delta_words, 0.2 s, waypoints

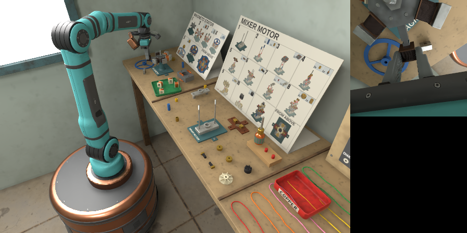R -217 704 1489, 0 100 0, -10 0 -100, 25. Camera 802, -4 63 78, 100 7 0

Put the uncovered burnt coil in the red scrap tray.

R left 2 up 28 near 16 cw 1 close 25
